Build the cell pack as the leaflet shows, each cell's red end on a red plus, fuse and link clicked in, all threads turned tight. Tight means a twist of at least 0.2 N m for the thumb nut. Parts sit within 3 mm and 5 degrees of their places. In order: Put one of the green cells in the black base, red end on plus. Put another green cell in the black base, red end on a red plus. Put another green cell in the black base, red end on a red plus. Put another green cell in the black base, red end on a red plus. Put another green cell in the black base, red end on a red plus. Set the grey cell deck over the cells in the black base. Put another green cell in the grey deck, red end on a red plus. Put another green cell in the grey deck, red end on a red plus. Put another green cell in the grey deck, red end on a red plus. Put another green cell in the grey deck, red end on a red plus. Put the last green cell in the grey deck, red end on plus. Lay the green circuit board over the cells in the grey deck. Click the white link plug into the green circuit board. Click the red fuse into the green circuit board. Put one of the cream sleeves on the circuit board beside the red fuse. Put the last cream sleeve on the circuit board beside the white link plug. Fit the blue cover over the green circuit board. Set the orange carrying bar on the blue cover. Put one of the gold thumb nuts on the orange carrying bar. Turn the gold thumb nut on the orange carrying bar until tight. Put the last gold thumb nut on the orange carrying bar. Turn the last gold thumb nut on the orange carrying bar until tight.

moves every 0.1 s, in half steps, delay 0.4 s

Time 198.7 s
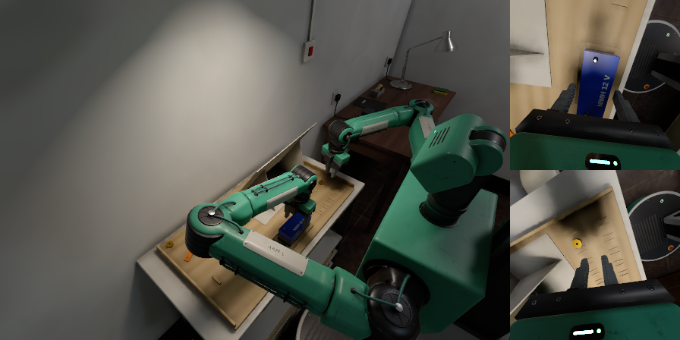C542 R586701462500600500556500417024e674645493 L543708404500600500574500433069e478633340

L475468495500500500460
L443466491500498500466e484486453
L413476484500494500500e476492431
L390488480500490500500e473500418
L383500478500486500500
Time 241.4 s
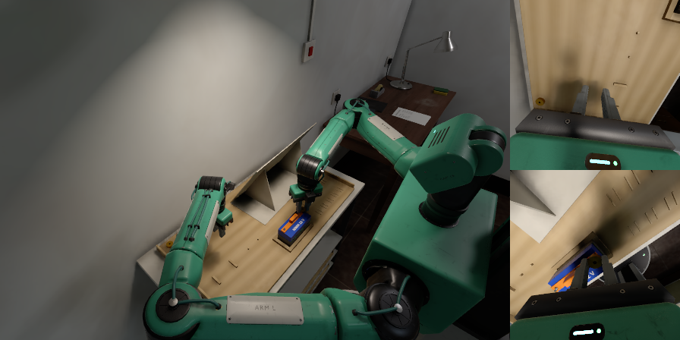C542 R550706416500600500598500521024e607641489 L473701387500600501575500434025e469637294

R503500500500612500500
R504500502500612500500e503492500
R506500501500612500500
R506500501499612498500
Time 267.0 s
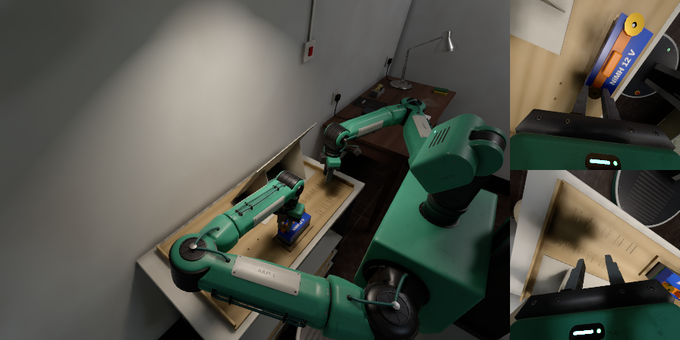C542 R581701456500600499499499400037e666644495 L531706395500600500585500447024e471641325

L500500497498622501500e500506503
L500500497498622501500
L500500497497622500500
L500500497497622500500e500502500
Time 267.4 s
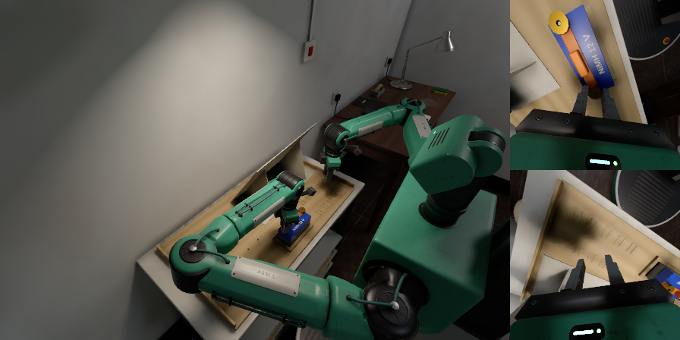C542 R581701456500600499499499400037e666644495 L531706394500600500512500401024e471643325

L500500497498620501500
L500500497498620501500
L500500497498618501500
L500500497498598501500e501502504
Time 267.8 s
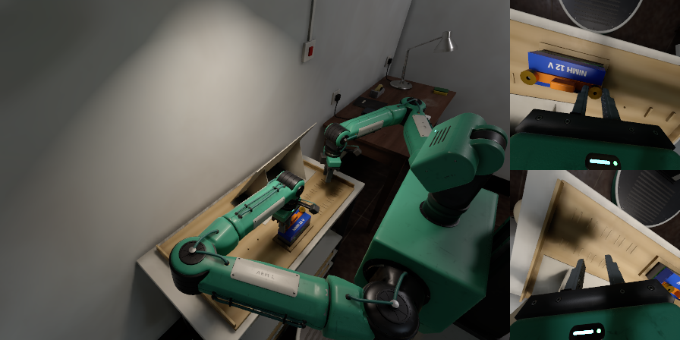C542 R581701456500600499499499400037e666643495 L531706395500600500430500429024e471644325

L500500497498570501500
L500500497498538501500
hold
L500500497500502500500
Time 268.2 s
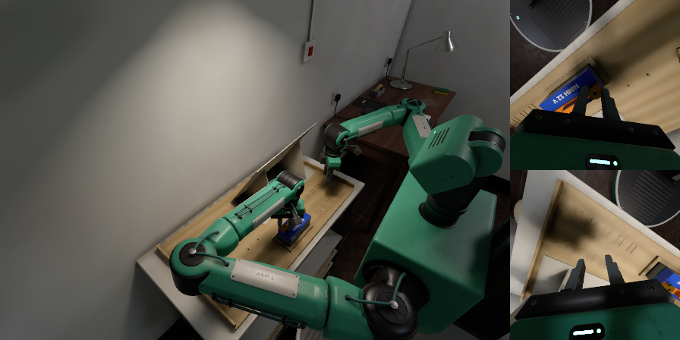C542 R581701456500600499499499400037e666644495 L531706395500600500400500506024e471645324

hold
hold
L500500497500476500510
L500500497501450502500
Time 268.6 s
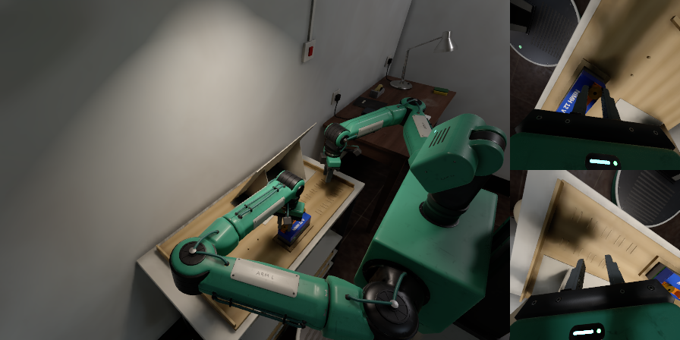C542 R581701456500600499499499400037e666644495 L531706395500600500405500530024e471645325

L500498497501422502500
L500498497502402499500e500492497
L502498499502390499500
L502498499500388500500
L502498499501388502500
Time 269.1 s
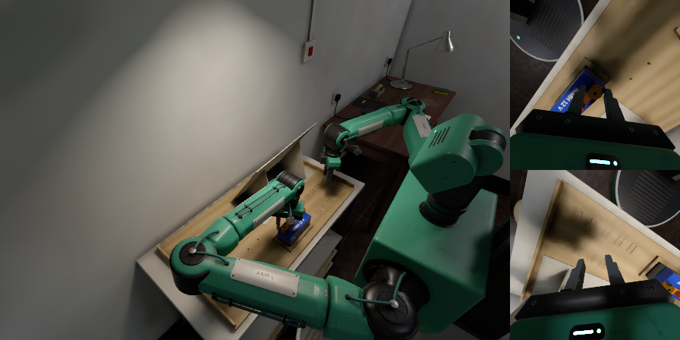C542 R581701456500600499499499400037e666644495 L531706395500600500401500513034e471645325

L500498497501390502500e499492498
L500498497502388499500
L500498497502386499500
L500500497500388500500
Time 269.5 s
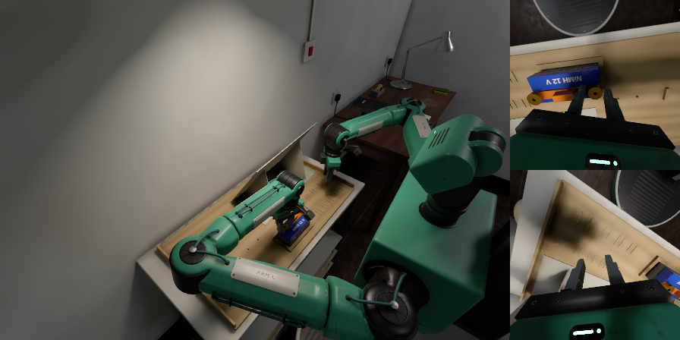C542 R581701456500600499499499400037e666644495 L531706395500600499420500440034e471644325

L499498498500388500500e503494503
L500498497501388502500
L500498497501388502500
L500500497502388499500e500494497
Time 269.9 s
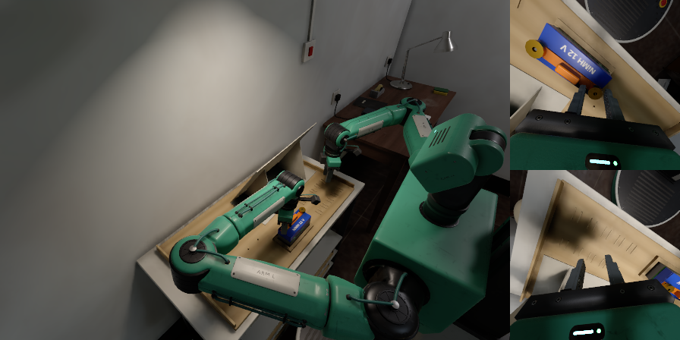C542 R581701456500600499499499400037e666644495 L531706395500600500489500401034e471643325

L500500497502390499500
L500498497500388500500
L502498499500390500500
L502498499503388500500e501494502
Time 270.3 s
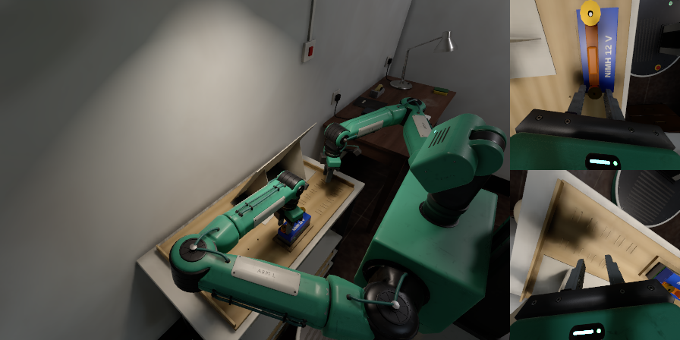C542 R581701456500600499499499400037e666644495 L531706395500600500566500425034e471642325

L500498497503388500500
L500498497502390499500e502490499
L500500497502388499500
L500498497500388500500
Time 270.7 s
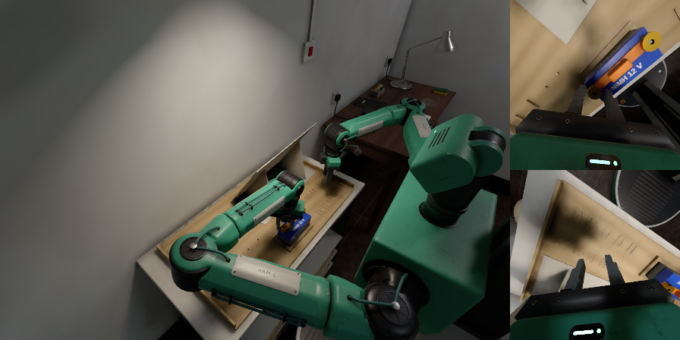C542 R581701456500600499499499400037e666644495 L531706395500600500600500496034e471641325

L500498497500388500500
L500498497502388499500e503490500
L500498497503390500500
L500498497501410502500
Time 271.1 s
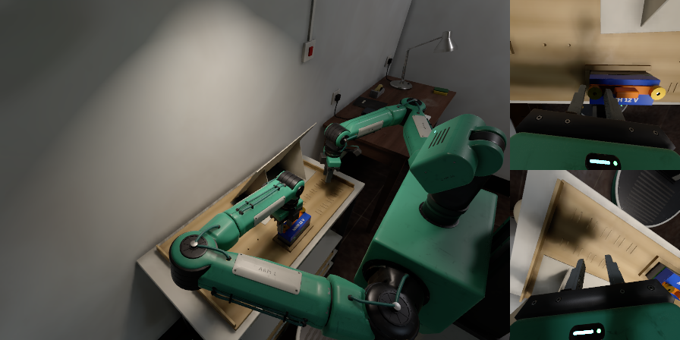C542 R581701456500600499499499400037e666644495 L531706395500600500571500570034e471639325

L502500499500436500500
L500500500502466499500
L500498497
hold
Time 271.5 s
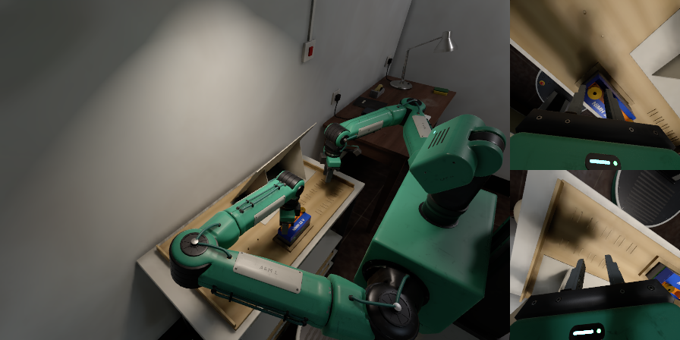C542 R581701456500600499499499400037e666644495 L531706395500600500497500600034e472637325

L500498497
L500500497500504500484
L500500497500522500500
L500498497498548501500
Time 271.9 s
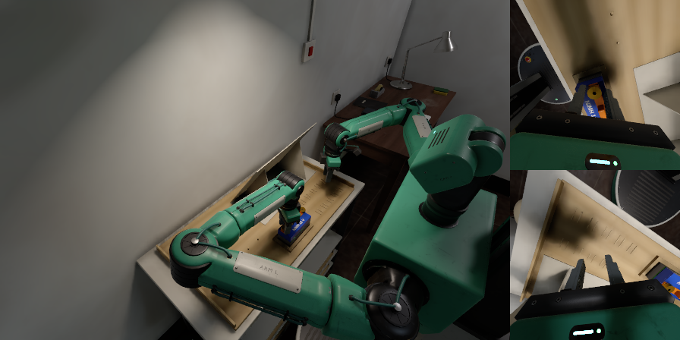C542 R581701456500600499499499400037e666644495 L531706395500600500468500595034e472637325

L500498497498576501500e500502503
L502498499500598500500
L502498499500610500500
L502498499500612500490e499506498
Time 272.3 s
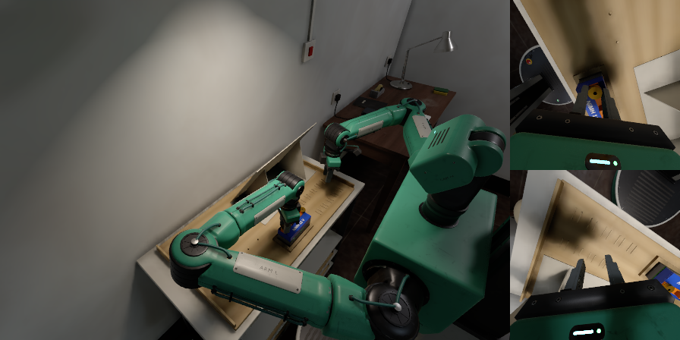C542 R581701456500600499499499400037e666644495 L531706395500600500474500597025e472637325

L502498499499614498500
L502498499498612501500
L500498497498612501500
L500500497498612501500e500508503
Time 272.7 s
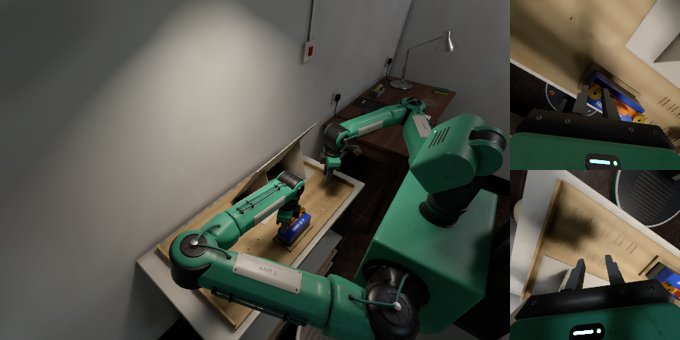C542 R581701456500600499499499400037e666644495 L531706395500600500539500592025e471639325

L500500497498612501500
L503498497498612501500
L503498497498610501500e500504503
L502500499500612500500
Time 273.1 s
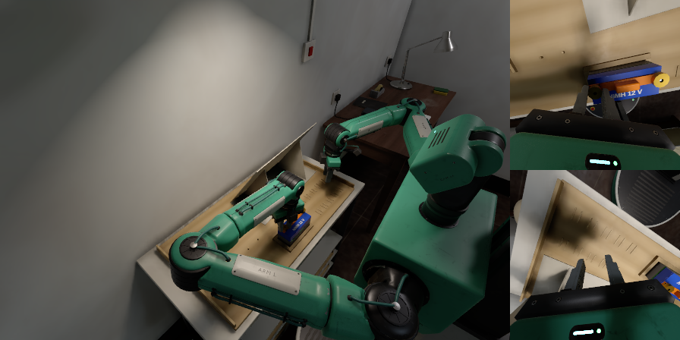C542 R581701456500600499499499400037e666644495 L531706395500600500594500534024e471640324

L500500497500612500500
L500498497500614500500e501506502
L500498497498614501500
L500500497498612501500
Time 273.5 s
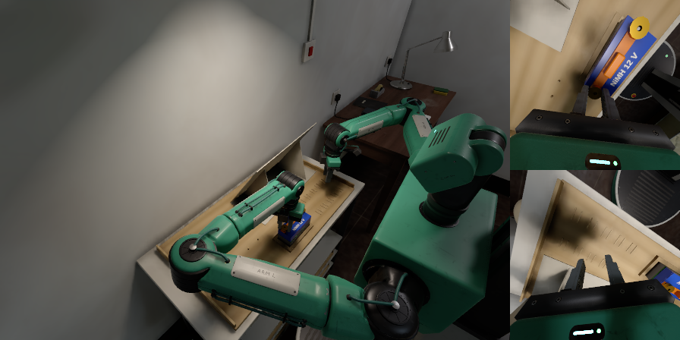C542 R581701456500600499499499400037e666643495 L531706394500600500593500464024e471642325

L500500497500610500500e500504500
L500500497499610498500
L500500497498610501500
L500500497498612501500
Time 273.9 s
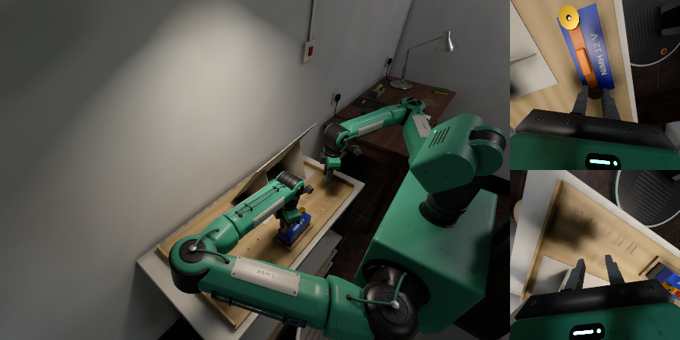C542 R581701456500600499499499400037e666644495 L531706394500600500526500403024e471643325

L500500497498614501500e500500500
L500500497497612500500
L500500497498612501500
L499500498498608501500
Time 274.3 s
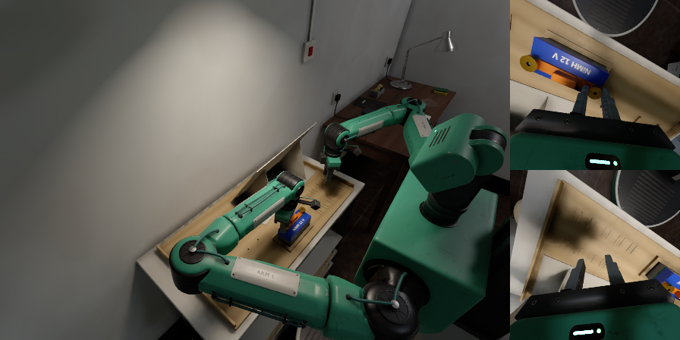C542 R581701456500600499499499400037e666643495 L531706394500600500448500414024e471644325

L499500498498590501500e500502503
L500500497500564500500
L500500497500534500500
L500500497500512500500
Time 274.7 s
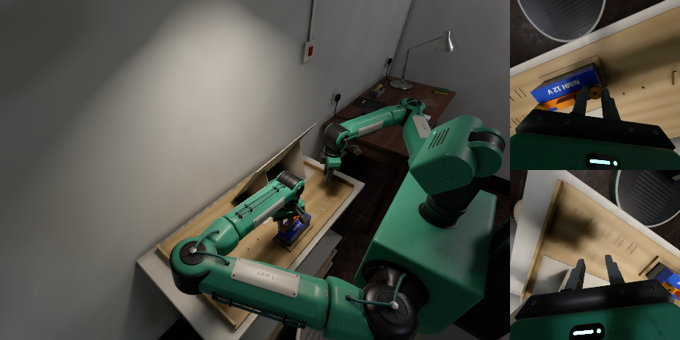C542 R581701456500600499499499400037e666644495 L531706394500600500405500470024e471645325

hold
hold
L500498497500476500510
L500498497500450500500
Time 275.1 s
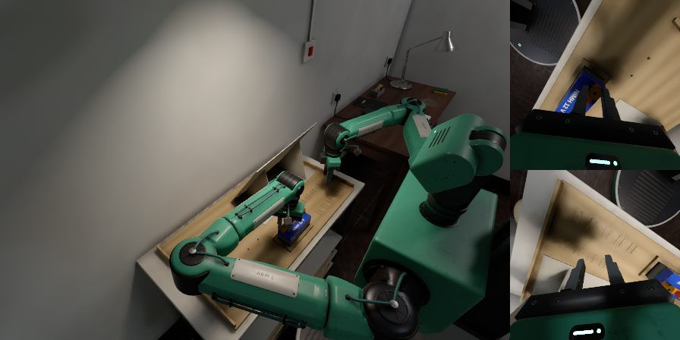C542 R581701456500600499499499400037e666644495 L531706395500600500404500529024e471645325

L500498497500422500500e500494500
L500498497501402502500
L500498497501392502500
L500498497502390499500
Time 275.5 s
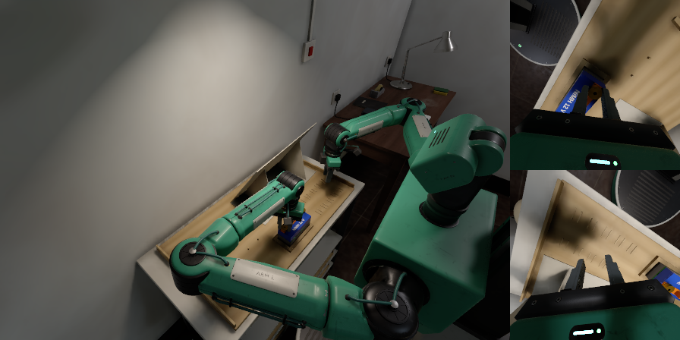C542 R581701456500600499499499400037e666644495 L531706395500600500404500528024e471645325

L500498497502386499500e500494497
L502500499500388500500
L502498499501388502500
L500498497501388502500
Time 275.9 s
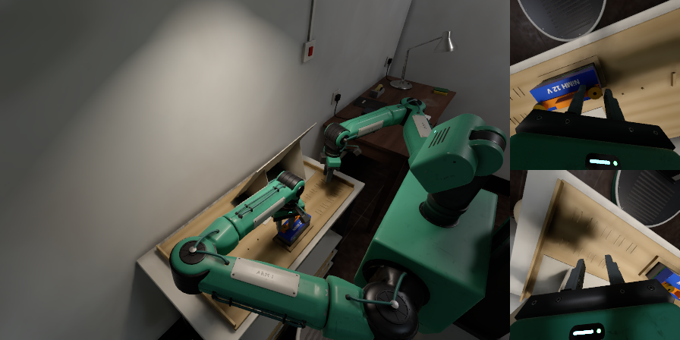C542 R581701456500600499499499400037e666644495 L531706394500600500409500459034e471644325

L500498497500388500500e499492498
L500500497502388499500
L500498497503388500500
L500500497500388500500e500496500
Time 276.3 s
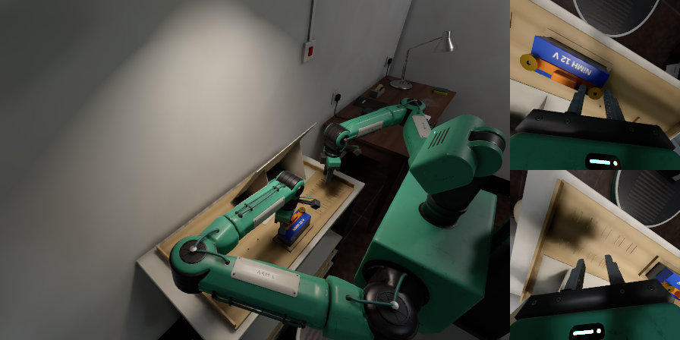C542 R581701456500600499499499400037e666644495 L531706395500600500469500405034e471644325

L502498499500390500500
L502498499500390500500
L500498497503388500500e500494497
L500498497503386500500
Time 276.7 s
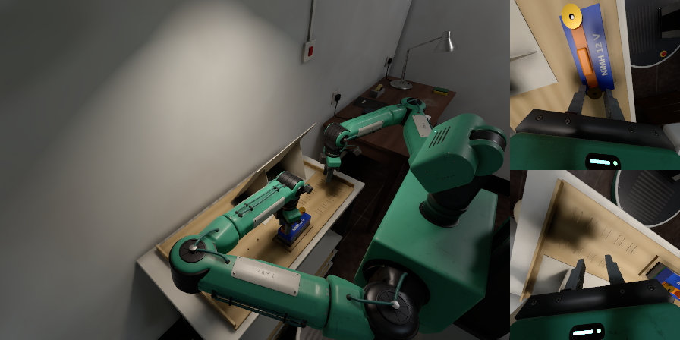C542 R581701456500600499499499400037e666643495 L531706394500600500548500413034e471643324

L500498497502388499500
L500498497502388499500e501496502
L500500497500388500500
L500500497500390500500e501492502
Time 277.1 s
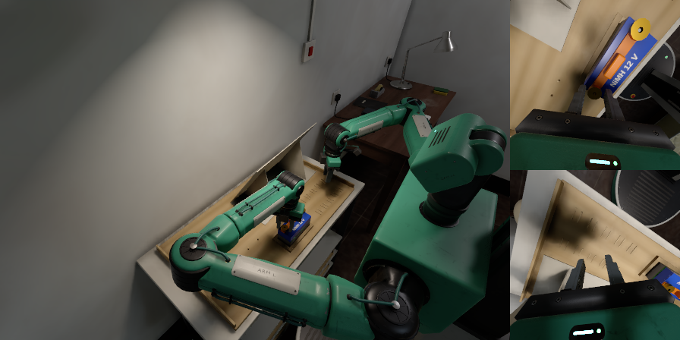C542 R581701456500600499499499400037e666644495 L531706395500600500594500465034e471641325

L500500497502388499500
L500498497503388500500
L500498497503388500500e503494503
L502498499500392500500
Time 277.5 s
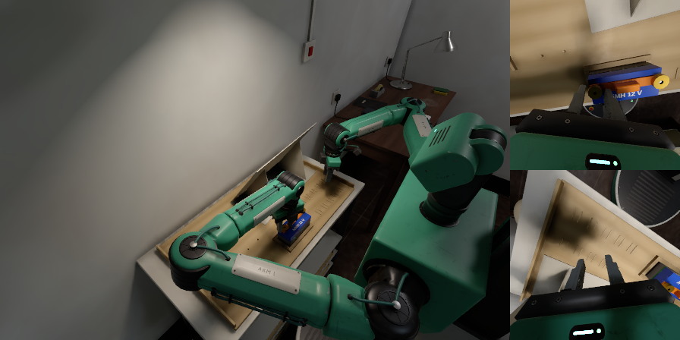C542 R581701456500600499499499400037e666643495 L531706394500600500584500555034e471640325

L502498499502412499500
L500498497502436499500e503496500
L500498497500464500500
L500498497
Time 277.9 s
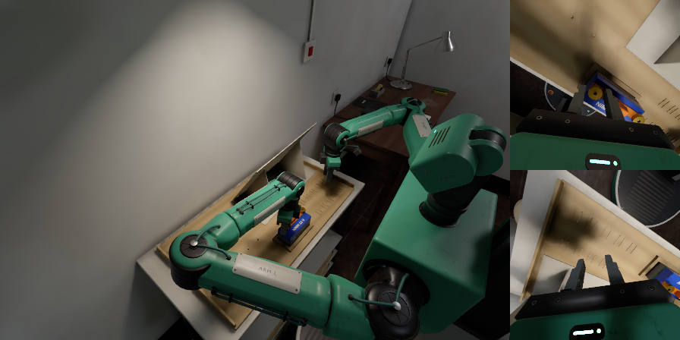C542 R581701456500600499499499400037e666643495 L531706394500600500517500599034e471638325

hold
hold
hold
hold
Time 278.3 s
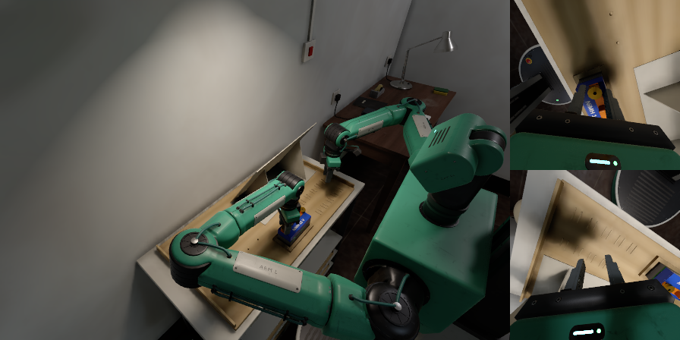C542 R581701456500600499499499400037e666643495 L531706394500600500468500595034e472637325

hold
L499500496
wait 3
L502498499500522500484
L502498499500550500500
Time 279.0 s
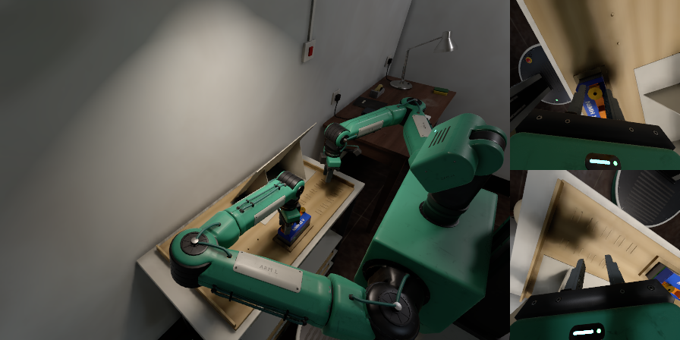C542 R581701456500600499499499400037e666643495 L531706394500600500468500595034e472637325

L500498497500578500500
L500498497500600500500e500508500
L500498497500608500500
L500498497500610500500e501506502
L500498497498610501490
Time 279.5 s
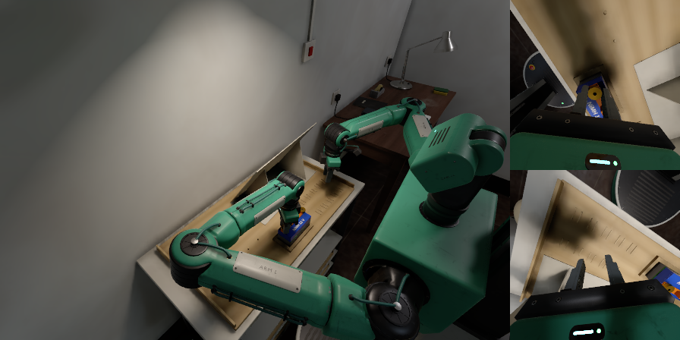C542 R581701456500600499499499400037e666643495 L531706394500600500484500599025e472638325

L500498497498612501500
L500498497498612501500e501508504
L500498497498612501500
L500498497498612501500e502504506
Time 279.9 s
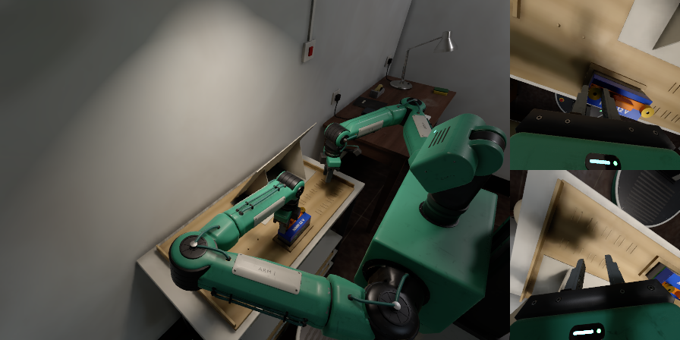C542 R581701456500600499499499400037e666644495 L531706394500600500549500587024e471639324

L500498497498612501500
L500498497498612501500
L500498497498610501500e502504506
L500500497498610501500
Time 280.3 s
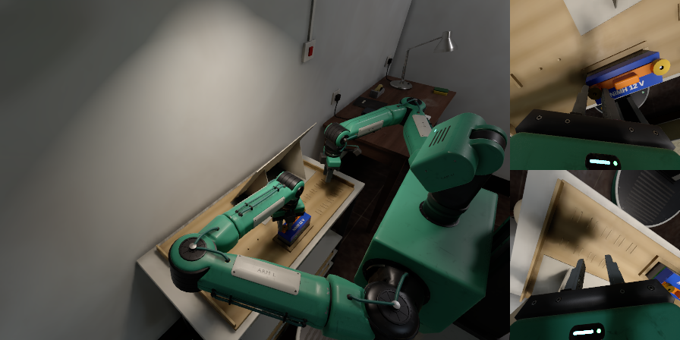C542 R581701456500600499499499400037e666643495 L531706394501600501599499514024e471641324

L500500497498612501500
L500500497500612500500e501504502
L500500497500614500500
L500500497498612501500
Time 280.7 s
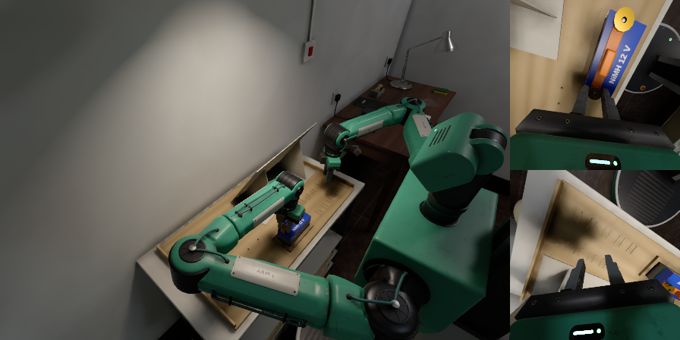C542 R581701456500600499499499400037e666643495 L531706394501600500578499437024e471642324

L500500497498610501500
L500500497500612500500e503504503
L500500497500612500500
L500500497498612501500
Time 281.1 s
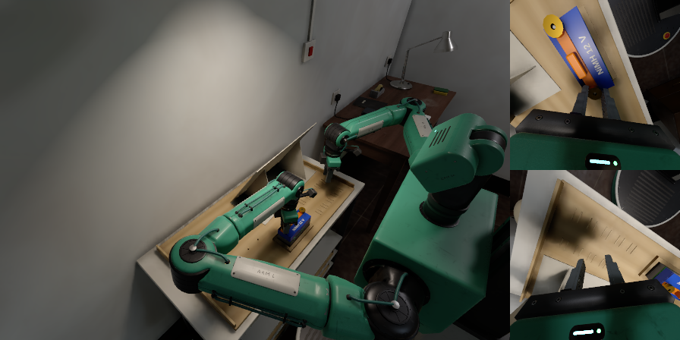C542 R581701456500600499499499400037e666643495 L531706394500600500506500400024e471643324

L500500497498612501500
L500500497498612501500e500500500
L500500497498608501500
L502500499498590501500
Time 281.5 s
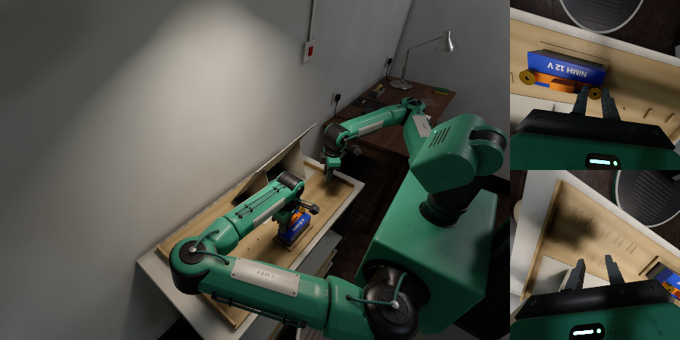C542 R581701456500600499499499400037e666644495 L531706394500600500431500427024e471644324

L502500499498566501500
L502500499500536500500
hold
hold
